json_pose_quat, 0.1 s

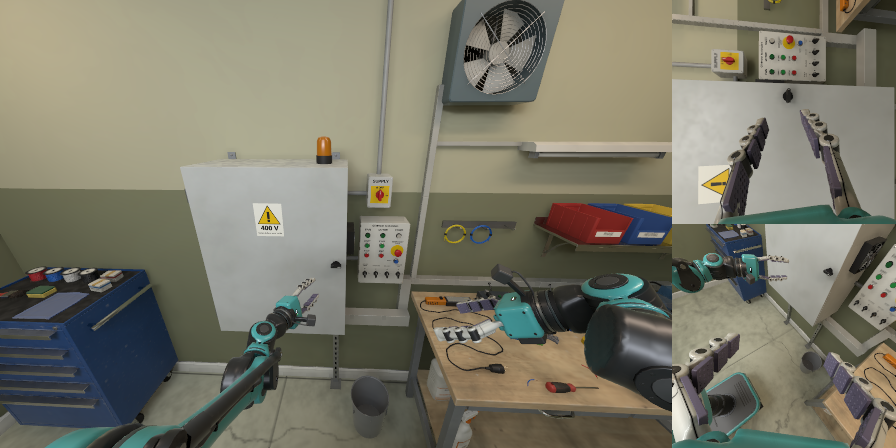R 455 -227 1413, 49 61 -63, 71 -69 -11, 116. L 712 116 1283, 93 -36 -12, -20 -20 -96, 50. Camera 67 4 1791, 93 4 -37, 4 -100 0
{"right": {"position": [0.455, -0.227, 1.413], "rotation": [0.213, -0.839, -0.330, -0.375], "gripper": 0.116}, "left": {"position": [0.712, 0.116, 1.283], "rotation": [0.299, -0.500, 0.555, -0.593], "gripper": 0.050}}

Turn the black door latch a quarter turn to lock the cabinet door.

{"right": {"rotation": [0.214, -0.839, -0.330, -0.376]}, "left": {"position": [0.770, 0.075, 1.263], "rotation": [0.390, -0.478, 0.533, -0.579]}}
